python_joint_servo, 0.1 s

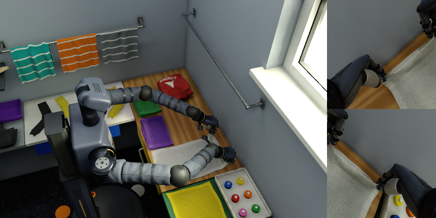R joints 93 25 -118 69 64 -32 56, 731 -141 862, 13 2 -99, 97 19 13, 0, tips 15 40 125, 22 52 126, 4 52 126, -12 47 122, -27 49 109. L joints 71 18 -76 68 38 -58 51, 724 62 864, 13 -2 -99, -98 11 -13, 0, tips 16 -37 125, 21 -51 126, 3 -50 126, -12 -47 122, -28 -49 109. Torso joints 650. Base. Camera 119 -1082 2397, 18 67 -73, 97 -26 -1
right.servo_j([1.632, 0.443, -2.057, 1.207, 1.112, -0.566, 0.982])
right.gripper.move(0.000)
right.move_thumb(0.015, 0.040, 0.125)
right.move_index(0.022, 0.052, 0.126)
right.move_middle(0.004, 0.052, 0.126)
right.move_ring(-0.012, 0.047, 0.122)
right.move_little(-0.027, 0.049, 0.109)
left.servo_j([1.240, 0.314, -1.334, 1.181, 0.658, -1.009, 0.888])
left.gripper.move(0.000)
left.move_thumb(0.016, -0.037, 0.125)
left.move_index(0.021, -0.051, 0.126)
left.move_middle(0.003, -0.050, 0.126)
left.move_ring(-0.012, -0.047, 0.122)
left.move_little(-0.028, -0.049, 0.109)
torso.move(0.650)
base.move(0.000, 0.000, 0.000)

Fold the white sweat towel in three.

right.servo_j([1.658, 0.529, -2.053, 1.388, 0.848, -0.589, 1.226])
right.move_thumb(0.020, 0.081, 0.101)
right.move_index(0.018, 0.026, 0.113)
right.move_middle(0.005, 0.040, 0.119)
right.move_ring(-0.012, 0.048, 0.122)
left.servo_j([1.217, 0.387, -1.334, 1.361, 0.545, -1.035, 0.997])
left.move_thumb(0.021, -0.079, 0.102)
left.move_index(0.019, -0.027, 0.114)
left.move_middle(0.005, -0.036, 0.118)
left.move_ring(-0.012, -0.048, 0.122)
left.move_little(-0.028, -0.050, 0.109)
